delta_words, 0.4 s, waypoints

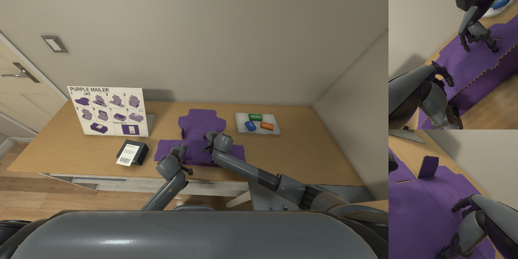R 88 695 383, -2 100 1, -22 -1 97, 63, tips 18 -8 122, 28 98 125, 6 43 75, -13 40 67. L -71 672 284, -1 100 7, -15 7 -99, 28, tips 15 -16 108, 27 -77 109, 6 -44 75, -12 -34 98. Base. Head 0 55. Camera 711, 0 82 58, 100 0 0

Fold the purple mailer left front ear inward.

R right 4 down 21 near 4 tipnear 1 tipright 1 close 15t498511502i499492501m500500500r500500500 L left 15 down 2 away 5 ccw 18 close 1t498499499i500500500m500499500r500500497 B500500500
